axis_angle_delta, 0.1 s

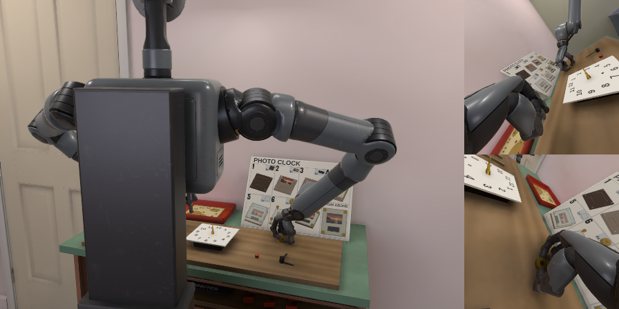R 454 -302 836, 0 0 -100, 82 57 0, 11, tips 17 26 107, 25 63 108, 6 44 75, -13 40 67. L 513 42 913, 13 -41 -90, -28 86 -43, 0, tips 23 -44 81, 23 -47 124, 6 -44 75, -13 -40 66. Base. Camera -789 -277 1406, 97 12 -21, 13 -99 1

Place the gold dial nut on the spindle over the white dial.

right position: 0.0 0.0 0.1; gripper: 0.0; thumb: 0.1 0.5 -0.1; index: 0.0 -0.6 -0.3; middle: 0.0 0.0 -0.2; ring: 0.0 0.0 -0.2
left position: 0.0 0.0 0.0; thumb: 0.0 0.0 0.0; index: 0.0 -0.1 0.0; middle: 0.0 0.0 0.0; ring: 0.0 0.0 0.0
base: 0.0 0.0 0.0
